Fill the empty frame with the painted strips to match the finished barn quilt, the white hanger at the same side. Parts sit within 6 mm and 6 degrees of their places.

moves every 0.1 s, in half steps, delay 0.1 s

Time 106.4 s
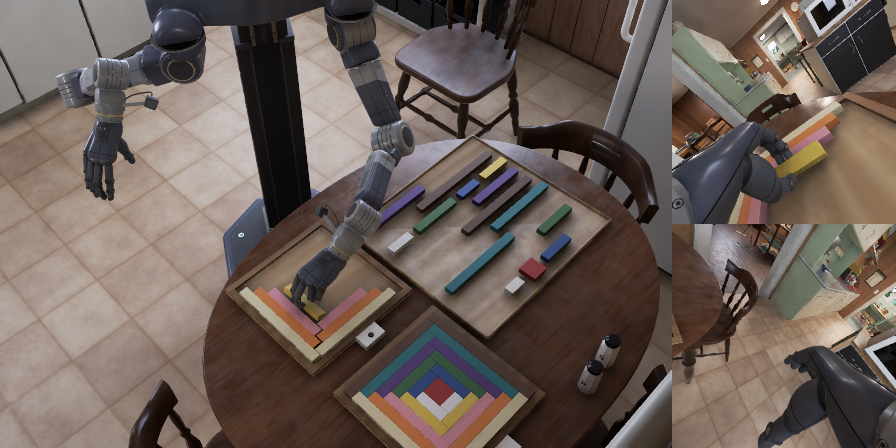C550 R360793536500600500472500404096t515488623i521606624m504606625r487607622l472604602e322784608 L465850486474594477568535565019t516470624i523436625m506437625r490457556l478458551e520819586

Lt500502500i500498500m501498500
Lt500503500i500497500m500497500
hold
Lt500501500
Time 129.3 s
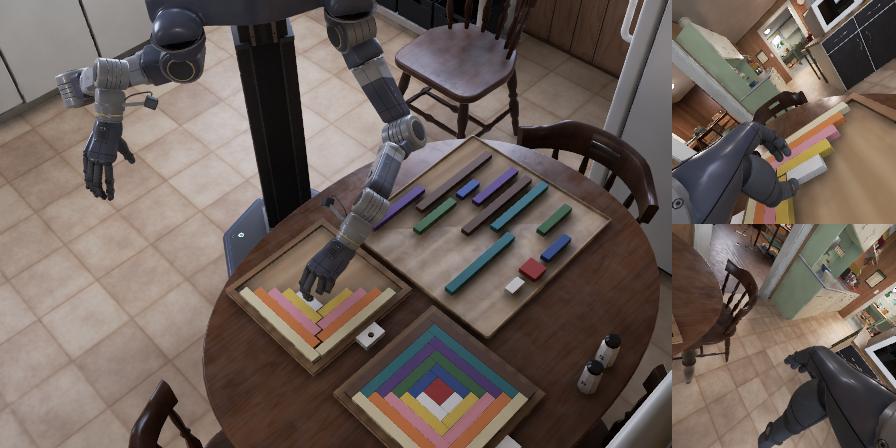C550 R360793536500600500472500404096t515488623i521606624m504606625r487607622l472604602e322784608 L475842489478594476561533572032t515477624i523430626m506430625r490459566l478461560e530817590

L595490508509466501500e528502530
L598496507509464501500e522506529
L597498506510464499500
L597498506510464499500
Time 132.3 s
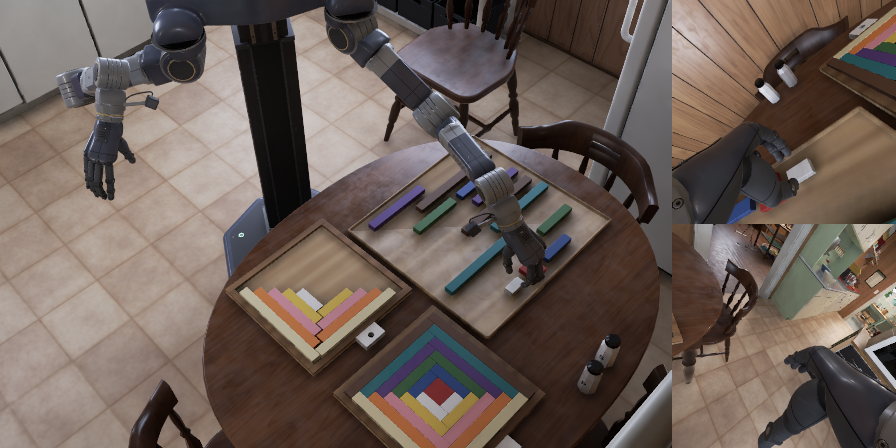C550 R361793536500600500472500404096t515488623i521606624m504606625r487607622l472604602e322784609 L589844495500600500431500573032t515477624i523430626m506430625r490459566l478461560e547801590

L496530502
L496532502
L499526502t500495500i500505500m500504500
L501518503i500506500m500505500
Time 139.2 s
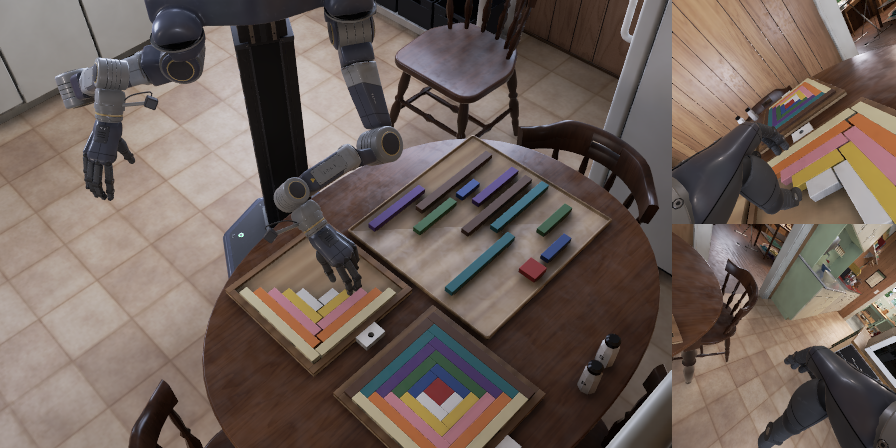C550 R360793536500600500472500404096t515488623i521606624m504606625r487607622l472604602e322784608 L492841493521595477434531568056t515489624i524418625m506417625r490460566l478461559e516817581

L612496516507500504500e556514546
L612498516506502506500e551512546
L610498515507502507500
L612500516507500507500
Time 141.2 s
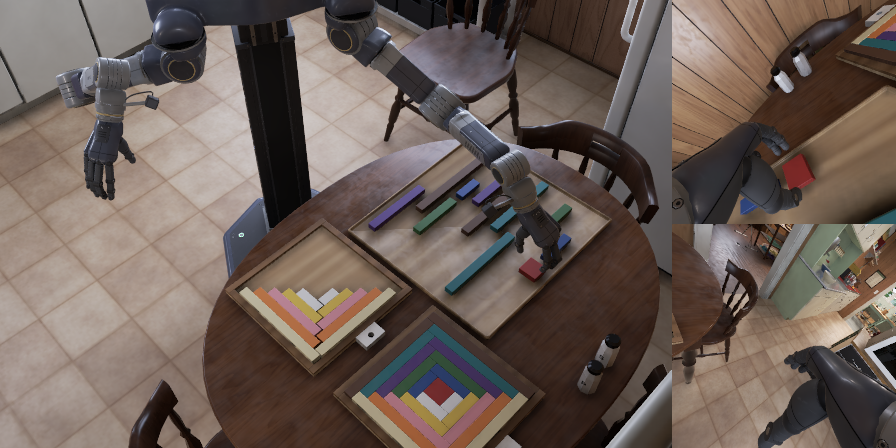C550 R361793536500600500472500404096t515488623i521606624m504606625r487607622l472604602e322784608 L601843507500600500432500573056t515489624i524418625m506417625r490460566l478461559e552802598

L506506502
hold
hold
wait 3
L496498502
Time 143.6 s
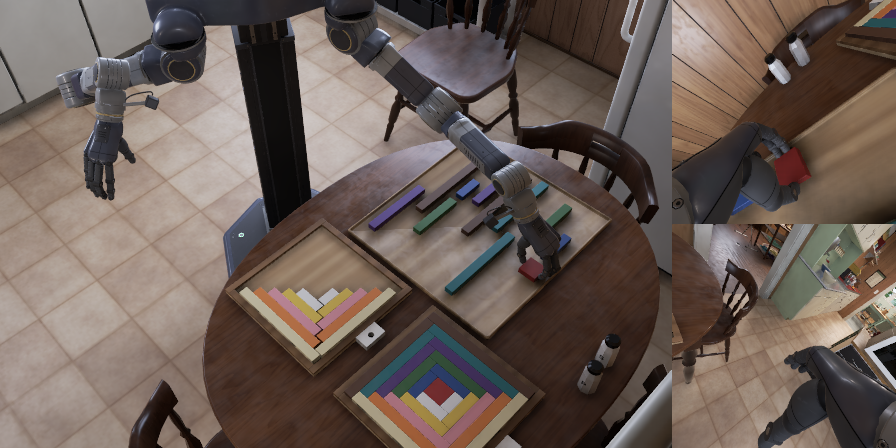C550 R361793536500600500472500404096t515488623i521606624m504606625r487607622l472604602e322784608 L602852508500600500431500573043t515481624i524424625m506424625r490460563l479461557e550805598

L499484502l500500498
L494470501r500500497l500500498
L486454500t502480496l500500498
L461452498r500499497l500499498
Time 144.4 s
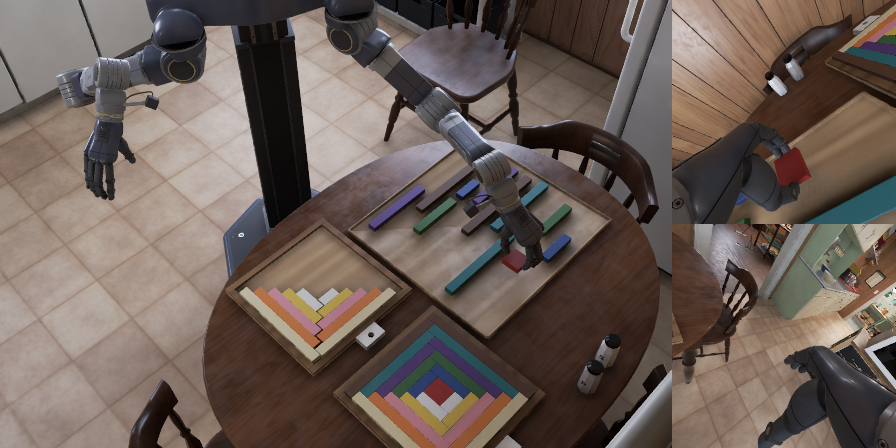C550 R361793536500600500472500404096t515488623i521606624m504606625r487607622l472604602e322784608 L585841506502600498431503572042t515482624i523424625m507424625r490459558l479460553e548810602

L395498496497500498500e470528502
L394498497497500498500r499498499e471524497
L394500497497500498500e471522493
L395500496e472518489
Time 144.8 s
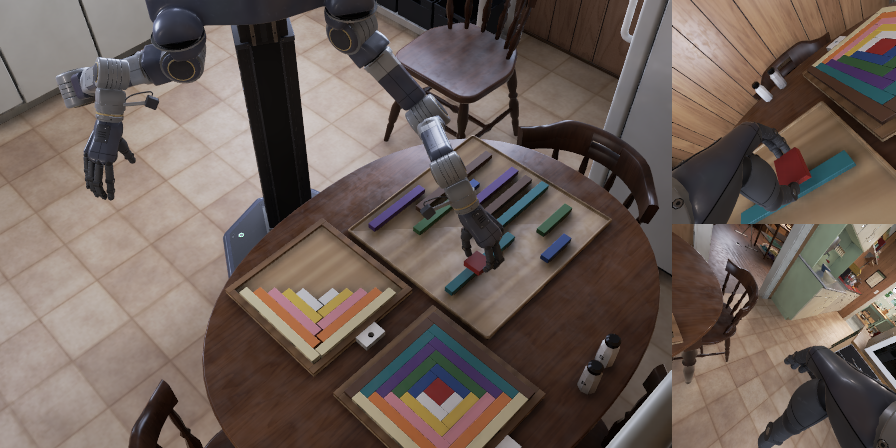C550 R361793536500600500472500404096t515488623i521606624m504606625r487607622l472604602e322784608 L562841505504600495431507572042t515482624i523424625m507424625r490458556l478459551e542816602

L396500494498502496500e472514484
L396500494e472512481
L397500497497500498500e470510476
L397498497497500498500e470506473
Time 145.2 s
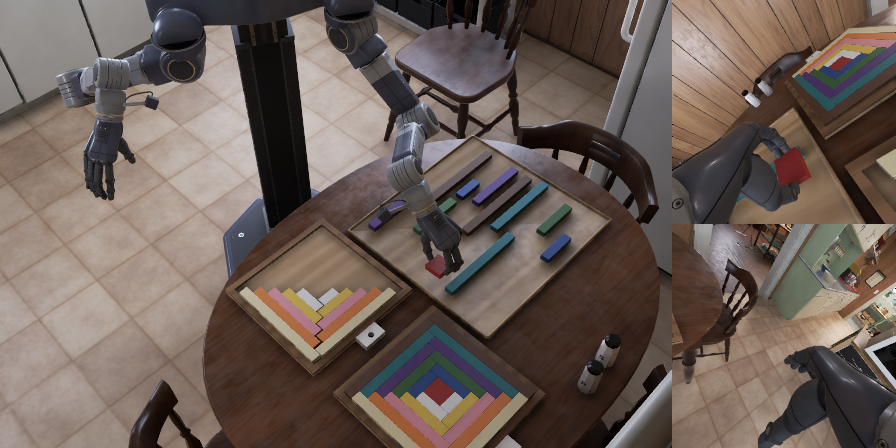C550 R360793536500600500472500404096t515488623i521606624m504606625r487607622l472604602e322784608 L539841503507600493432510572042t515482624i523424625m507424625r490457556l478459551e535819598

L397498497497500498500e469502470
L397498497497500498500e467498466
L395500496497500498500e465496462
L395500496498500496500e461494458
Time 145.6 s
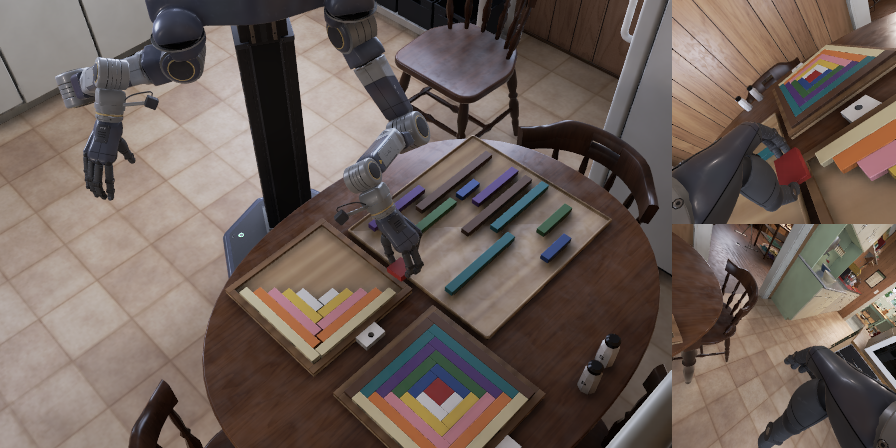C550 R360793536500600500472500404096t515488623i521606624m504606625r487607622l472604602e322784608 L516841502509599490432514572042t515482624i523424625m507424625r490457556l478459551e528819591

L397498497498500496500e456490457
L397498497497500498500e454488458
L400500496497500498500e449486457
L404500497497500498500e447486460
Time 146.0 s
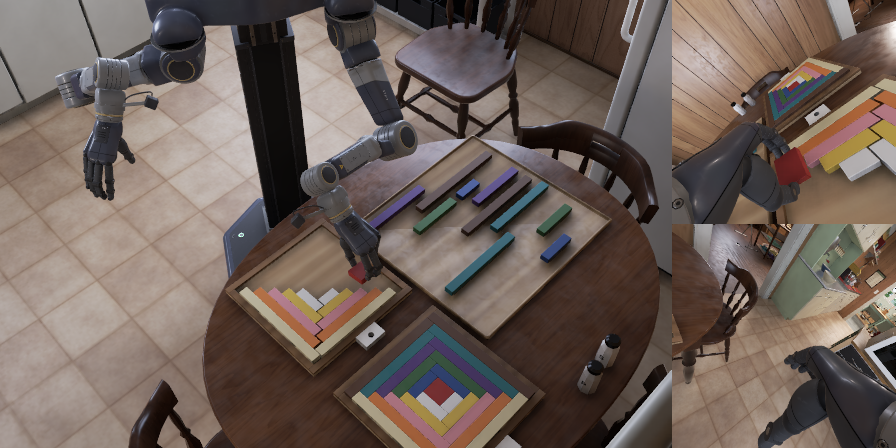C550 R360793536500600500472500404096t515488623i521606624m504606625r487607622l472604602e322784608 L493841501512599488432517571042t515482624i523424625m507424625r490457556l478459551e518817582

L411500497497502498500e448484466
L425504498
L442510500498500499500
L462510499
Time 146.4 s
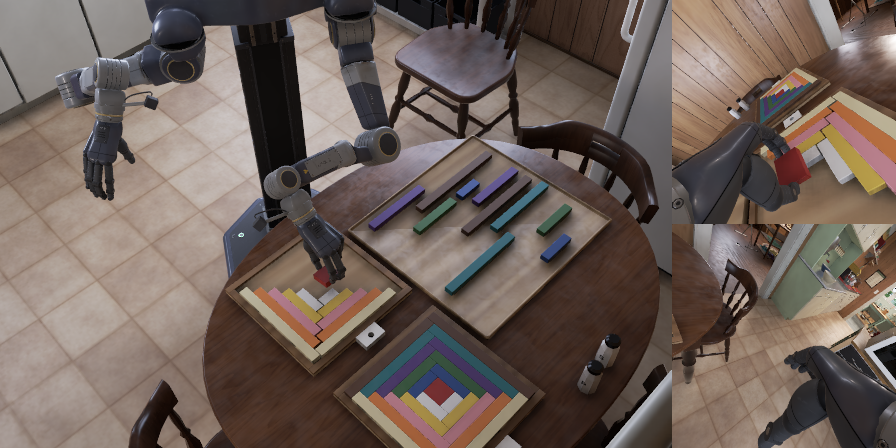C550 R360793536500600500472500404096t515488623i521606624m504606625r487607622l472604602e322784608 L474842500513598486433520571042t515482624i523424625m507424625r490457556l478459551e507814576

L480512501
L492508502
L499504502
hold
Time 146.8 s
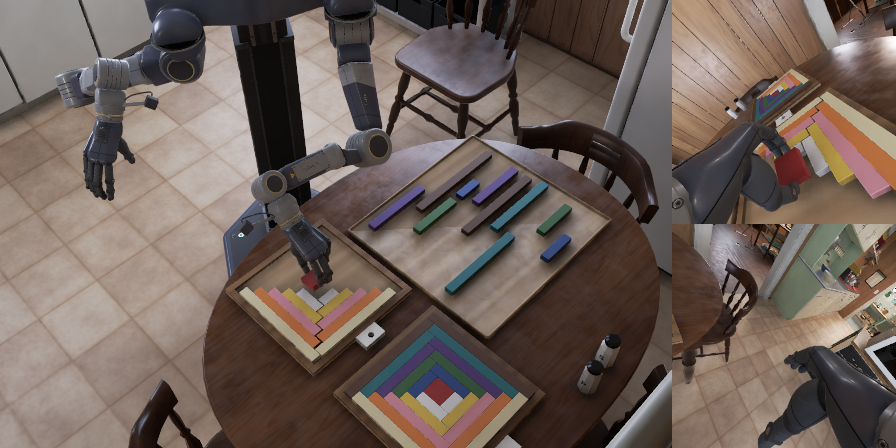C550 R360793536500600500472500404096t515488623i521606624m504606625r487607622l472604602e322784608 L470844499514598485433520571042t515482624i523424625m507424625r490457556l478459551e505814575

hold
hold
L501498503498500499500
L503506502
L505520503
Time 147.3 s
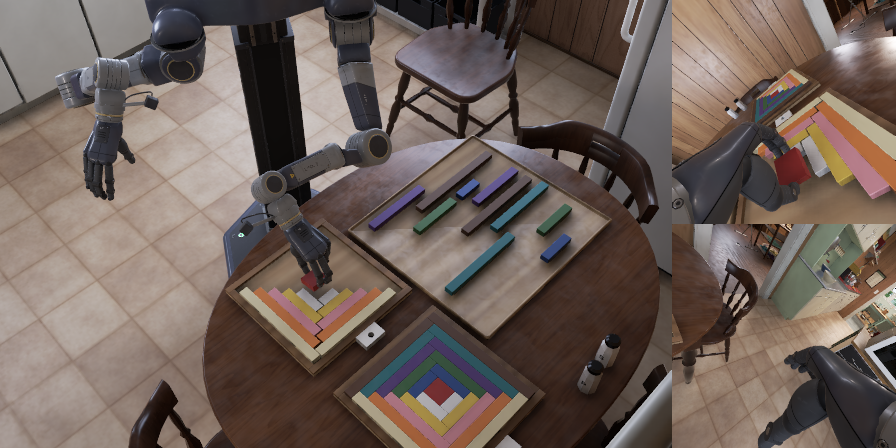C550 R360793536500600500472500404096t515488623i521606624m504606625r487607622l472604602e322784608 L470844499514598485433521571042t515482624i523424625m507424625r490457556l478459551e505814575

L507526500
L507522497
L504514498t501490499i500505500m499505499
L501508498t499500500i500501500m500501500
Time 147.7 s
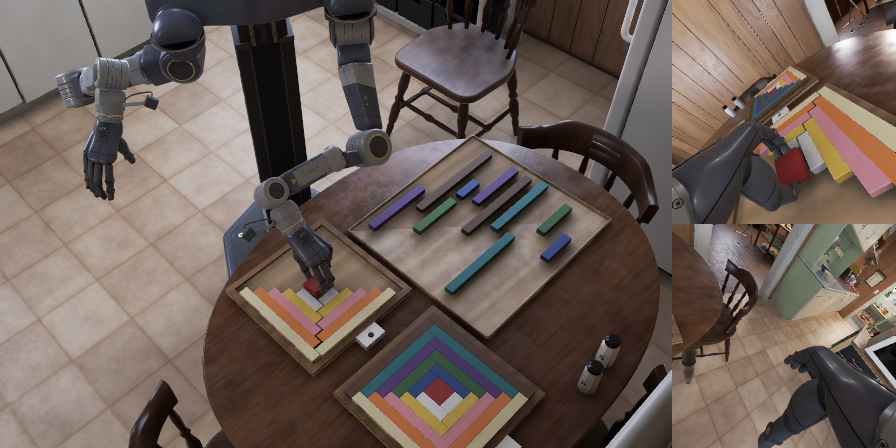C550 R360793536500600500472500404096t515488623i521606624m504606625r487607622l472604602e322784608 L471849499514598485433521571043t515482624i524424625m507424625r490457556l478459551e505816577

L500504500t500501500i500499500m500499500
L500502500t500502500i500497500m500497500
Lt500502500i500496500m500496500
Lt500502500
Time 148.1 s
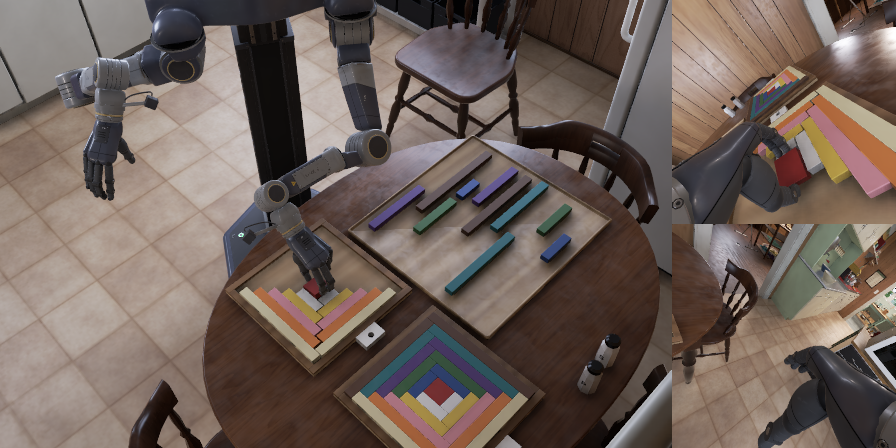C550 R360793536500600500472500404096t515488623i521606624m504606625r487607622l472604602e322784608 L471850498514598485433521571049t515485624i524421625m506421625r490457556l478459551e505816577

Lt500502500r500501502l500501502
Lr500502506l501502505
Lr500501505l500501504
L503498502r500501503
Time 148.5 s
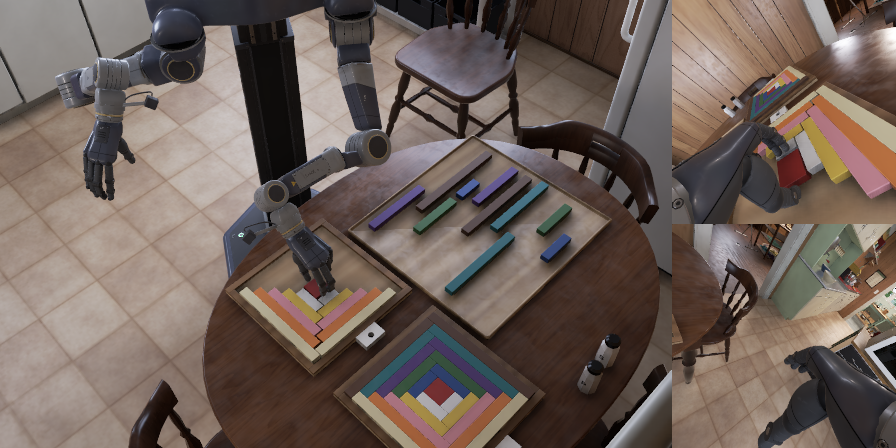C550 R360793536500600500472500404096t515488623i521606624m504606625r487607622l472604602e322784608 L471850498514598485433521571052t515486624i524420625m507420625r490459560l478460555e505816577

Lr500500502l500500502
Lr500500502
Lr500500502
Lr500500502l501500502
L503498502r500500502
L507498497r500500502
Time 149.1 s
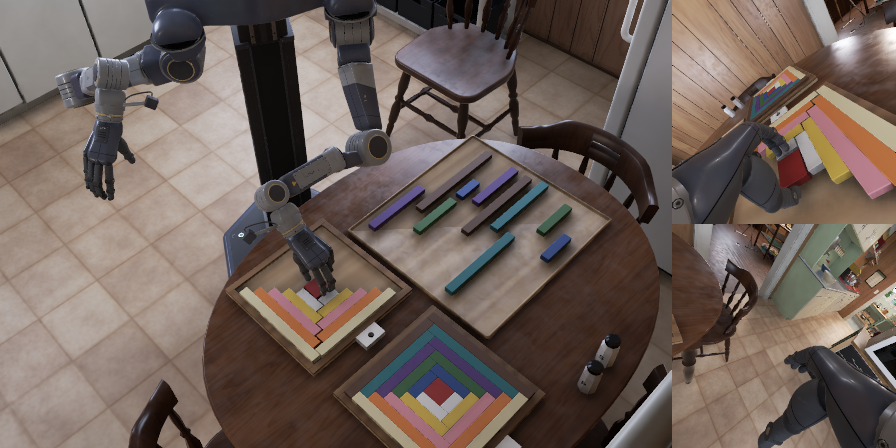C550 R360793536500600500472500404096t515488623i521606624m504606625r487607622l472604602e322784608 L471850498514598485433521571052t515486624i524420625m507420625r490459564l478460558e505816577

L510498492l500500501
L510498492r500501501
L508498496r500501501
L506498499
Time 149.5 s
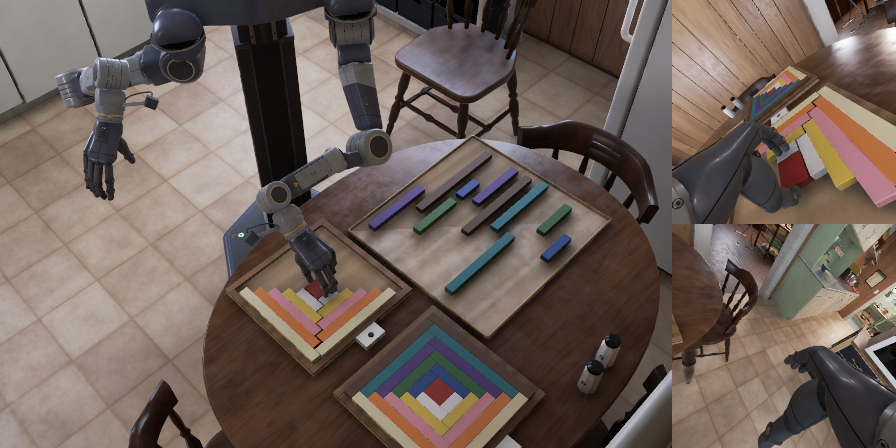C550 R360793536500600500472500404096t515488623i521606624m504606625r487607622l472604602e322784608 L473850496514598485433521571052t515487624i524420625m507420625r490460566l478461559e505815576

hold
L501494503
L498486506i500504500m500504500
L502472508i500505500m500510500
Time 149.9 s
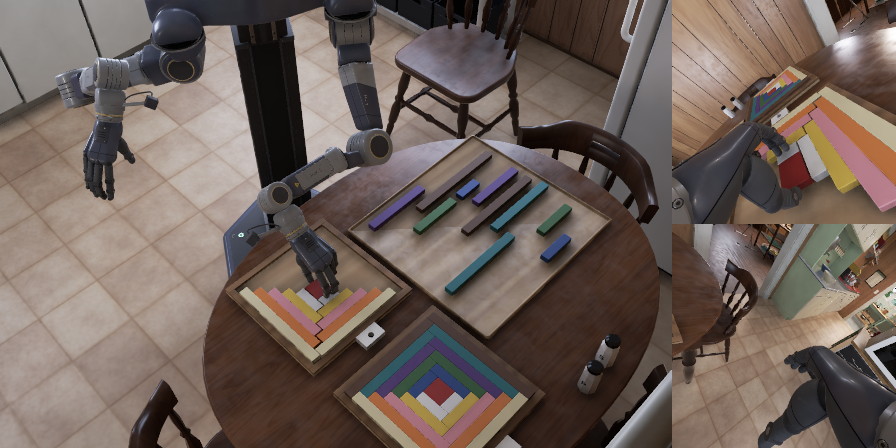C550 R360793536500600500472500404096t515488623i521606624m504606625r487607622l472604602e322784608 L473849496514598485433521571053t515488624i524420625m507420625r490460566l478461559e505815576

L509464511i500505500m500505500e512492493
L533464529502500501500i500505500m500505500e532502509
L559472548503500502500i500505500m500503500e550520533
L577484561504500505500t500496500i500501500m500502500e557532555
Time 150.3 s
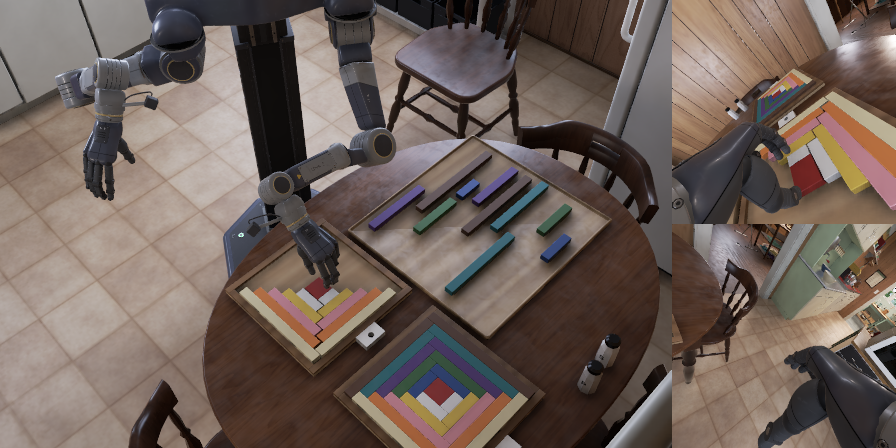C550 R360793536500600500472500404096t515488623i521606624m504606625r487607622l472604602e322784608 L477842501514598485433520571045t515487624i524427625m507428625r490460566l478461559e512816579

L588494567t501488499i500503499m500504499r500500498l501500499e558538569
L590498571503500502500t500494500i500501500m500501500r500499500l501500501
L588500570505500503500t500495500r500500501
L588498570505500503500t500498500i500501500m500501500r500500501l500500501
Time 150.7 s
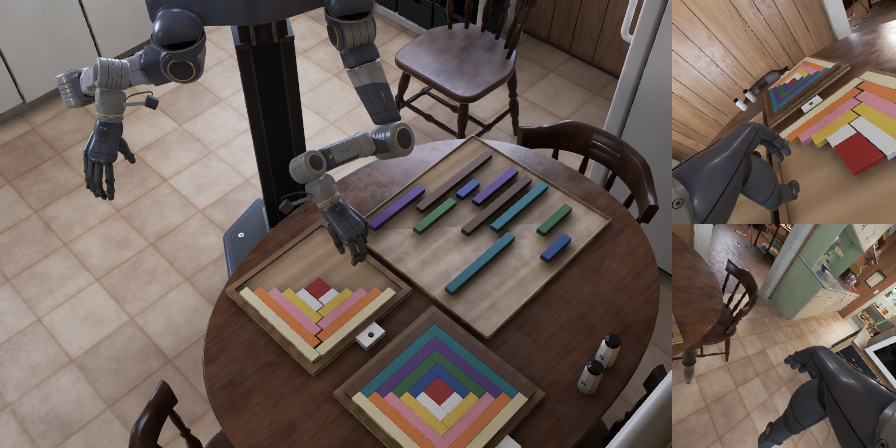C550 R360793536500600500472500404096t515488623i521606624m504606625r487607622l472604602e322784608 L496841516511599488432516572034t515479624i524429625m506431625r490460565l479461559e523825597

L588500570505500503500t501489498i499505499m500505498r500500498l500500498e519530594
L591500569505500503500t500498500i500501500m499500500r500500499l500501500e508526596
L591500569505498503500t500501501i500499501m500497501r500500501e490526596
L590500571503498502500r500500501l500500501e472524594
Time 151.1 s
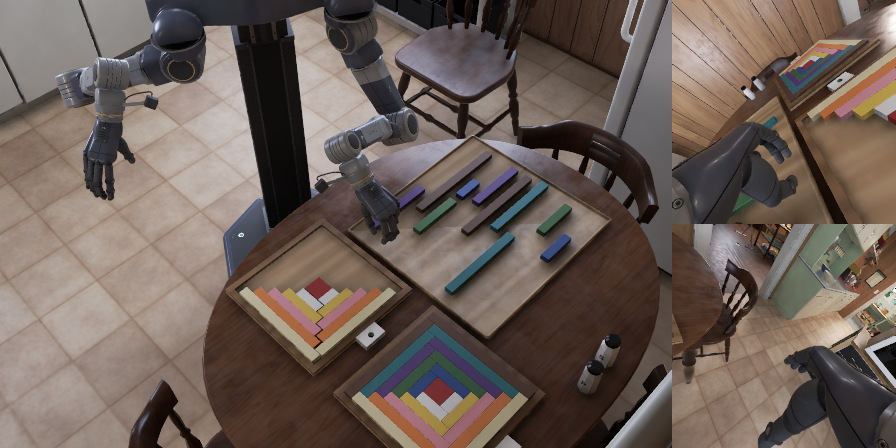C550 R360793536500600500472500404096t515488623i521606624m504606625r487607622l472604602e322784608 L515841531508599491432512573026t516473623i523432625m506432624r490460565l479461559e524832619

L590500571503500502500
L591500569505500503500t500501500
L591500569
L591500572503500502500
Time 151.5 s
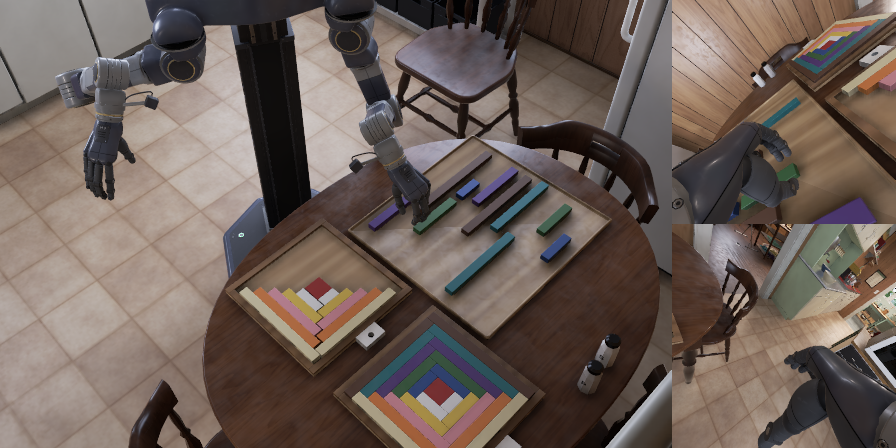C550 R360793536500600500472500404096t515488623i521606624m504606625r487607622l472604602e322784608 L534841546505600494432508573032t515476624i523430626m506430625r490460566l478461560e511836635

L591500572505500503500e445508511
L591500572506498502500e466504497
L588502570506500502500e488502492
L583502567505500503500e504500493
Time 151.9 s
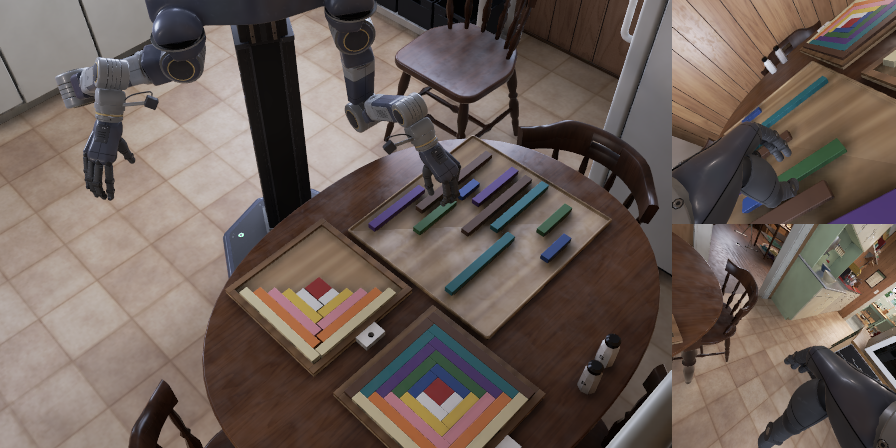C550 R360793536500600500472500404096t515488623i521606624m504606625r487607622l472604602e322784608 L553841561503600497431504573032t515477624i523430626m506430625r490460566l478461560e503837635

L576504559503500502500
L562506551502500501500
L549510539502500501500
L530512524e502500497
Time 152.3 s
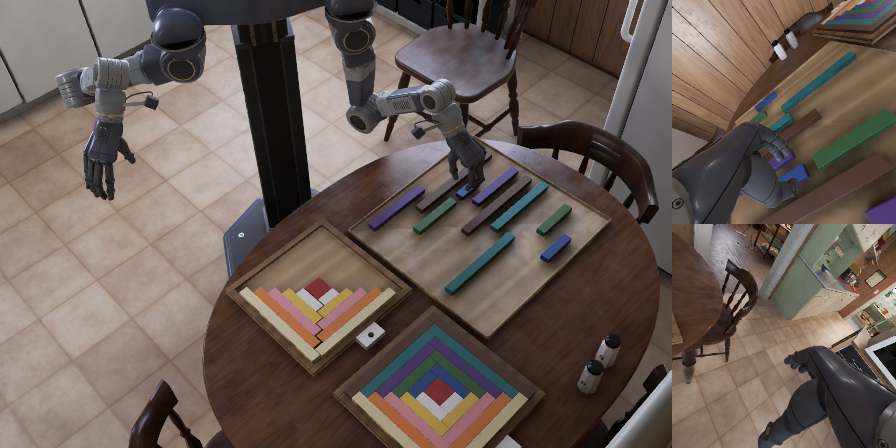C550 R361793536500600500472500404096t515488623i521606624m504606625r487607622l472604602e322784608 L568842573501600499432501573032t515477624i523430626m506430625r490460566l478461560e506837636

L516512513
L504508505
hold
hold
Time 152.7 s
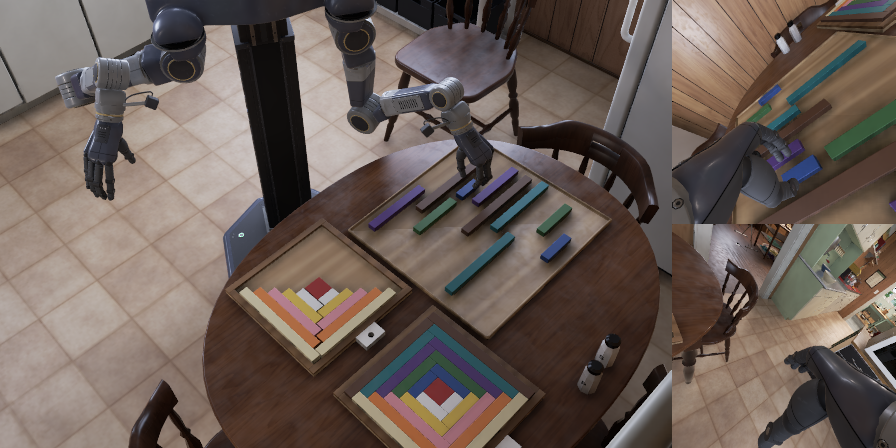C550 R360793536500600500472500404096t515488623i521606624m504606625r487607622l472604602e322784608 L571845575500600499432501573032t515477624i523430626m506430625r490460566l478461560e505837635

hold
L499514502502498501500
L496528502
L497530501
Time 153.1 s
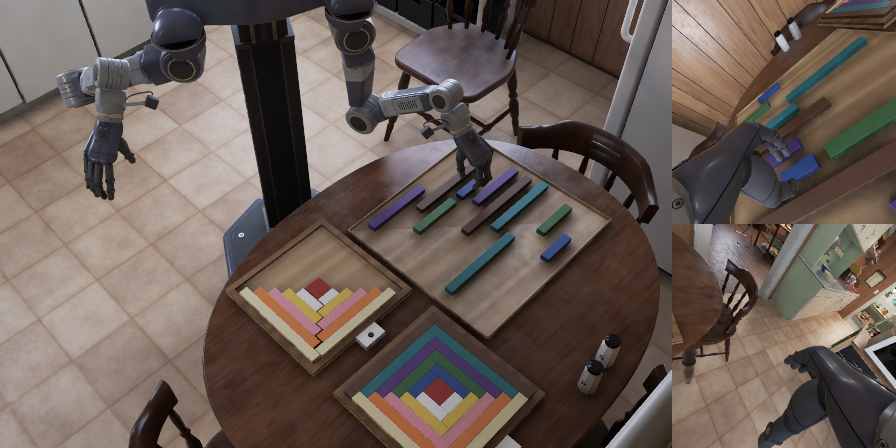C550 R361793536500600500472500404096t515488623i521606624m504606625r487607622l472604602e322784608 L571848575500600500431500573032t515477624i523430626m506430625r490460566l478461560e503837634

L499526502t500496500i500506500m500504500
L501518503t500495500m500505500
L501512503t500495500i500507500m500505500
Lt500496500m500505500
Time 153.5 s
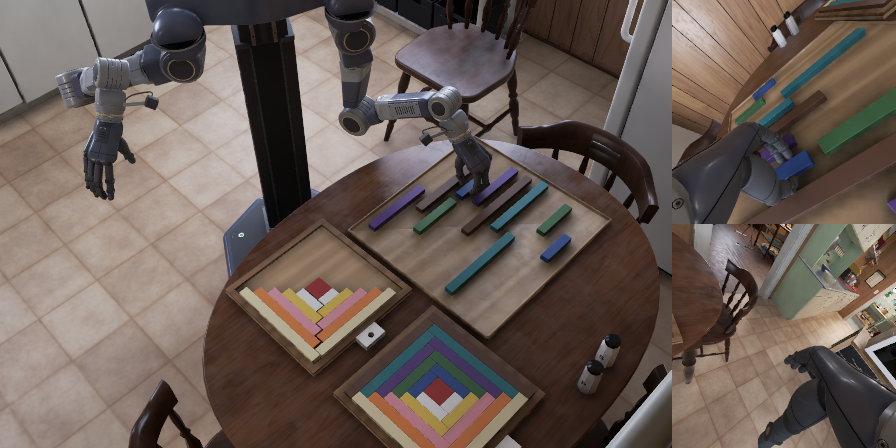C550 R360793536500600500472500404096t515488623i521606624m504606625r487607622l472604602e322784608 L571852575500600500431500573023t515473624i523436626m506434625r490460566l478461560e499838633

Lt499500500i500502499m500502500
Lt500493498i500505498m500503498r500500499l501500499
Lt501485495i499508497m499506497r500500497l501500497
L502498501t502479493i499510497m499508496
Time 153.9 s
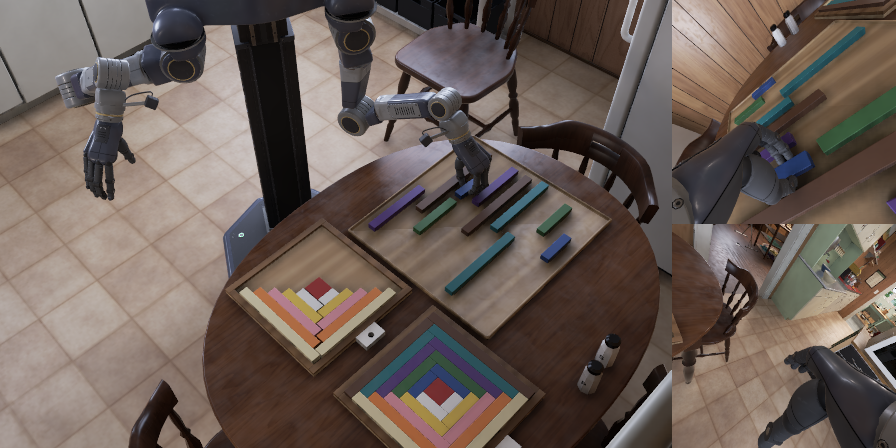C550 R360793536500600500472500404096t515488623i521606624m504606625r487607622l472604602e322784608 L571852575500600500431500573020t515471624i524438625m506436625r490460565l479461558e499838633

L502488501r500500497l501500497
L497476501i498511497m500508497r500500497
L487460494l500500498
L474450485498500499500r500500497l500500498
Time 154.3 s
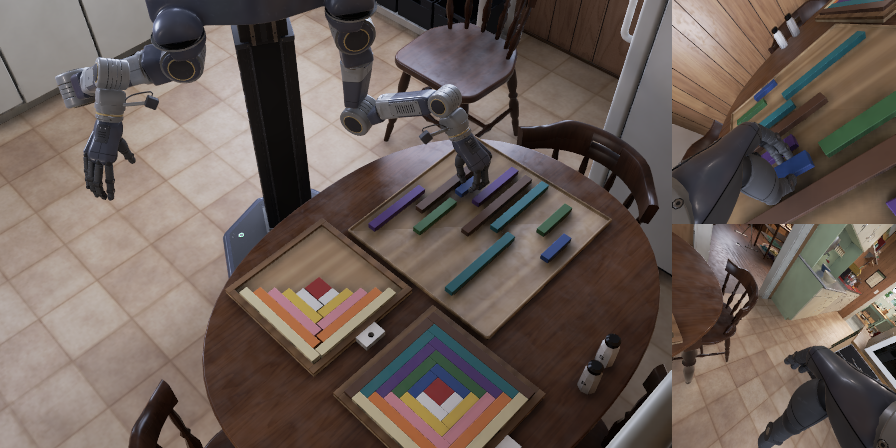C550 R361793536500600500472500404096t515488623i521606624m504606625r487607622l472604602e322784608 L570847574500600500431500573019t515470624i524438626m506436625r490460561l479461555e502837634

L447460468495500497500
L421476453494500494500t503482494r500499497l500499498
L408488444494500494500
L406496443493500496500
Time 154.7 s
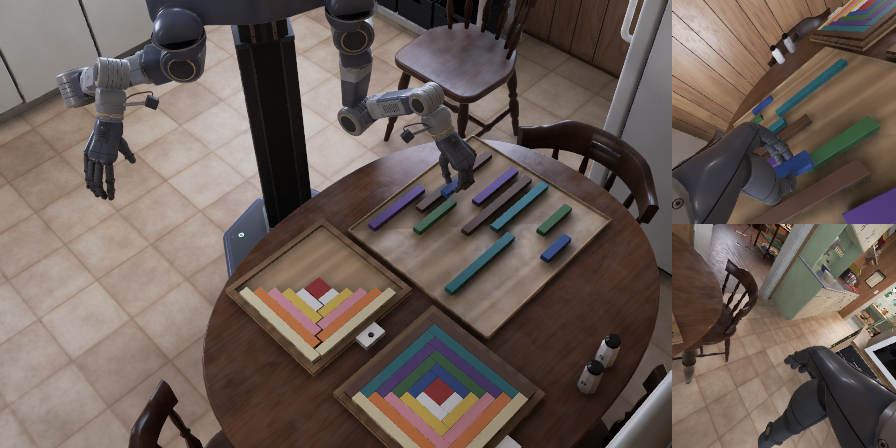C550 R360793536500600500472500404096t515488623i521606624m504606625r487607622l472604602e322784608 L554841565504600497431505572019t515470624i524437626m506436625r490459558l479460553e496838633

L406500443492500495500r500499498l500499498
L408500444493500493500
L408500444494500494500
L408500444493500496500r499498499l500499500
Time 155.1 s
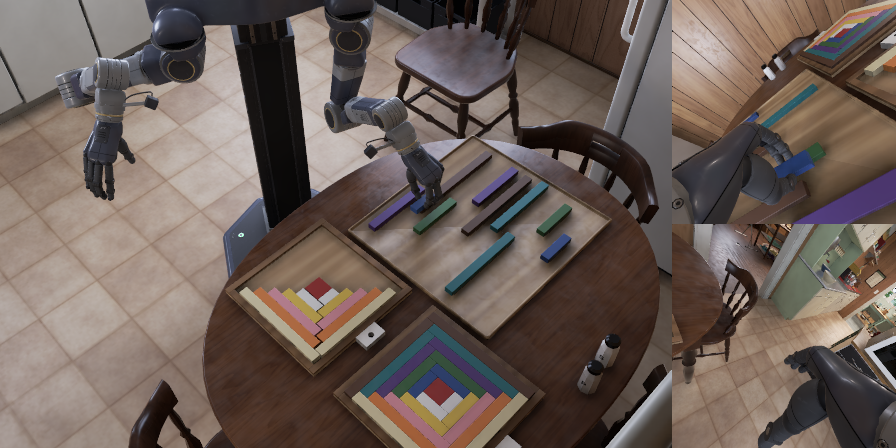C550 R360793536500600500472500404096t515488623i521606624m504606625r487607622l472604602e322784608 L534841551509599492432512572018t515470624i524437626m506436625r490459556l478459551e489837635

L409500442493500496500
L409500442493502496500
L409502445493500496500e626490437
L409502445493500496500e612478406
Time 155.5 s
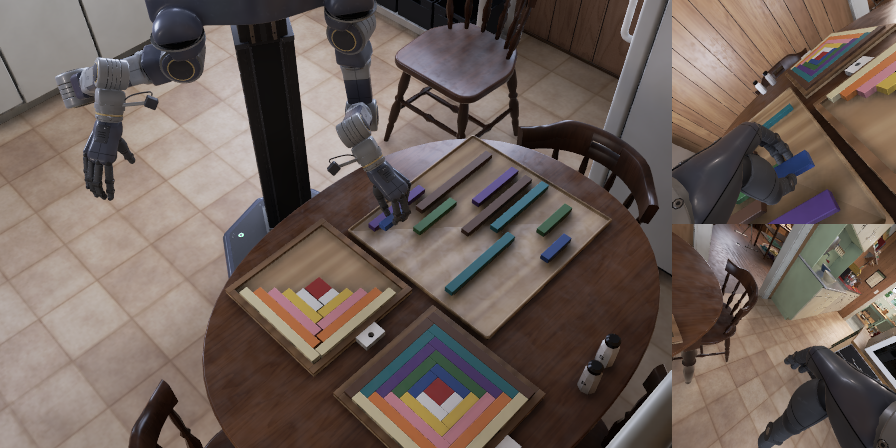C550 R360793536500600500472500404096t515488623i521606624m504606625r487607622l472604602e322784608 L513841538513598487433519572018t515470624i524437626m506436625r490457556l478458551e509837628

L409500442492500495500e571472389
L404498442492500495500e528470384
L403498443493500496500e499468389
L405498445492502497500e477464396
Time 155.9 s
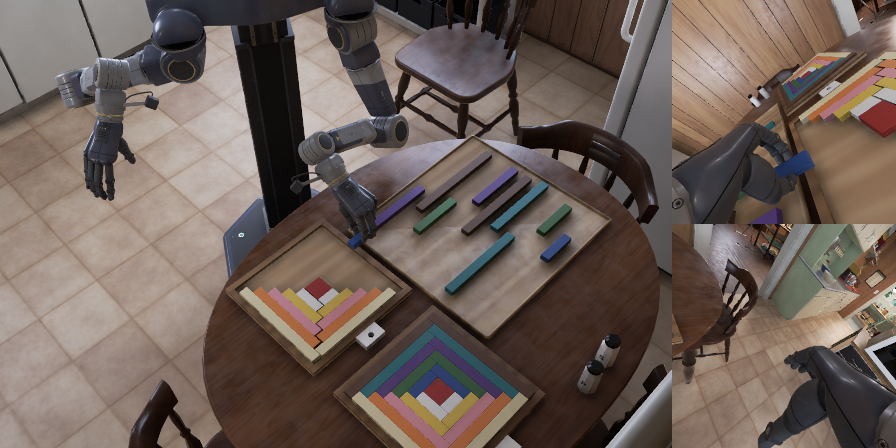C550 R360793536500600500472500404096t515488623i521606624m504606625r487607622l472604602e322784608 L494841525519597482433526570018t515470624i524437626m506436625r490457556l478458551e518830604

L405498445493502496500
L408498444493500496500
L413502447493502496500
L420504454493502496500
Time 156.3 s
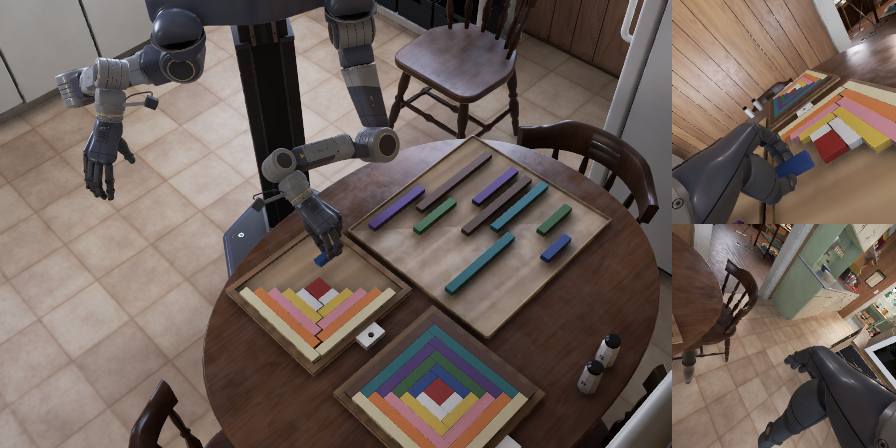C550 R360793536500600500472500404096t515488623i521606624m504606625r487607622l472604602e322784608 L474841512523595477435532569018t515470624i524437626m506436625r490457556l478458551e507822585

L436508463495502497500
L454510472496502499500
L472512484497500501500
L487512494498500499500
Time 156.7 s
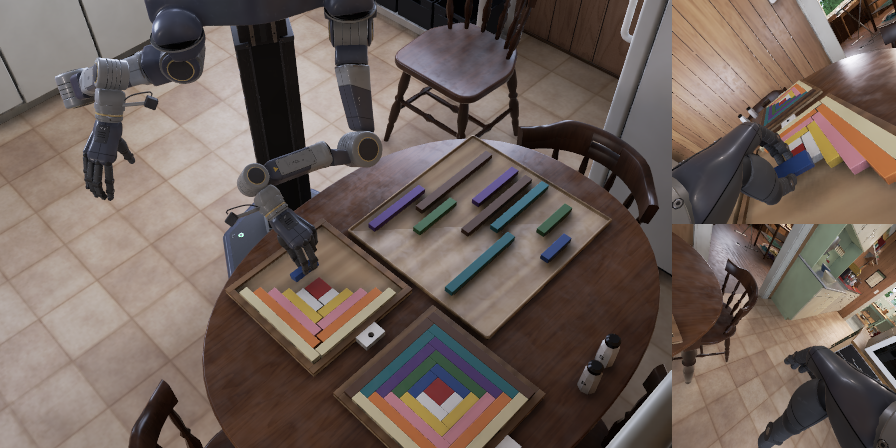C550 R360793536500600500472500404096t515488623i521606624m504606625r487607622l472604602e322784608 L462844505524594475436535568018t515470624i524437626m506436625r490457556l478458551e498818579

L496508499
hold
hold
L503498502
L503500502
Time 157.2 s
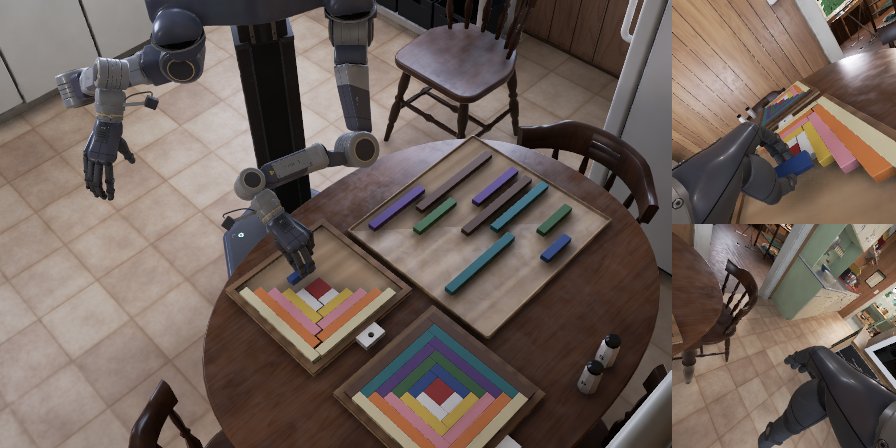C550 R360793536500600500472500404096t515488623i521606624m504606625r487607622l472604602e322784608 L462845505525593474436536568018t515470624i524437626m506436625r490457556l478458551e498818579

L503510499499498502500
L504520498499498504500e503500499
L502522497499498504500
L503518495t502486496i499509497m500506498
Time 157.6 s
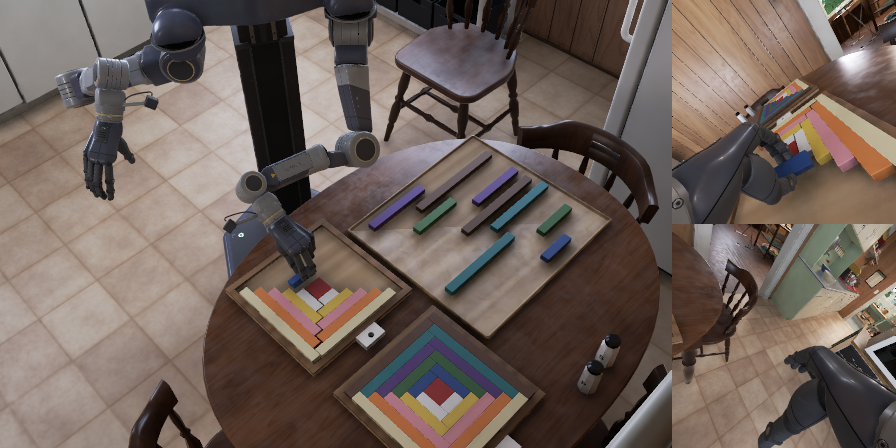C550 R360793536500600500472500404096t515488623i521606624m504606625r487607622l472604602e322784608 L462849504523594474434535567018t515470624i524437626m506436625r490457556l478458551e498818579

L502512497t501495499i500503499m500502499
L501506498t500501500i500499500m500499500
Lt500502500i500498500m500498500
Lt500503500i499497500m500497500
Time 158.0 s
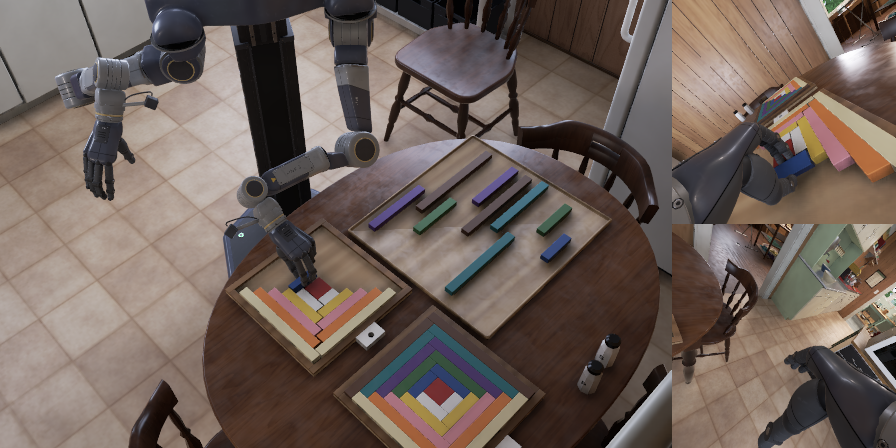C550 R360793536500600500472500404096t515488623i521606624m504606625r487607622l472604602e322784608 L462851503523594474434534567022t515473624i524436626m507435625r490457556l478458551e498818579

Li500497500m500497500
Li500496500m500498500r500501501l500500501
Lr500502504l501502503
L502498501r500501503l501503504
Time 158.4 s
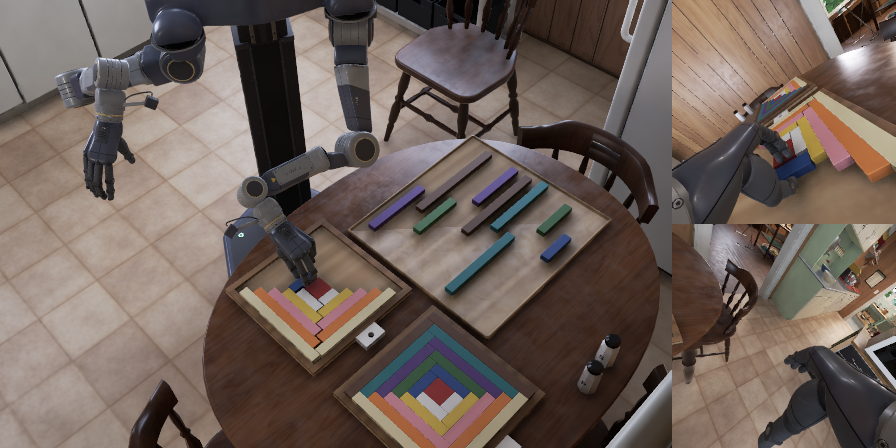C550 R360793536500600500472500404096t515488623i521606624m504606625r487607622l472604602e322784608 L462851503523594474434534567028t515474624i524432626m507432625r490458557l478459552e498818579

L507498497r500501506l500501504
L511498491m500499500l500500503
L511500491l500500503
L509500494r500500502
